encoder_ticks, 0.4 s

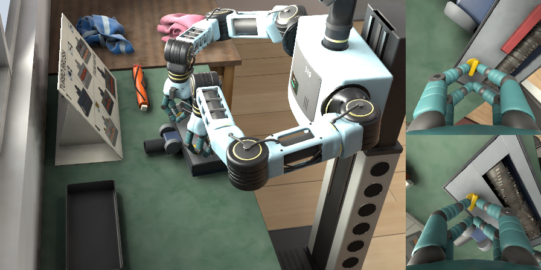R joints 59 50 -60 117 -106 103 93, 419 -185 868, -1 0 -100, -84 54 1, 7, tips 19 -11 130, 19 12 131, -19 6 129, -19 -7 129. L joints 81 16 -87 104 -98 92 -52, 380 -18 866, 0 0 -100, -76 -64 0, 10, tips 18 13 131, 19 -13 131, -19 -5 128, -19 5 129. Torso joints 632. Base. Camera 635 1158 1905, -16 -76 -63, -98 18 4
2714,2613,1363,3374,846,3218,3105,7,19,-11,130,19,12,131,-19,6,129,-19,-7,129,2972,2231,1053,3235,930,3099,1457,10,18,13,131,19,-13,131,-19,-5,128,-19,5,129,632,0,0,2048

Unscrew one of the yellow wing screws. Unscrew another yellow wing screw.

2736,2636,1329,3414,860,3201,2600,0,19,-8,129,19,4,128,-19,3,128,-19,-4,128,2938,2194,1084,3218,903,3131,2092,0,18,-11,117,19,22,108,-19,22,108,-19,-22,109,631,0,0,2048
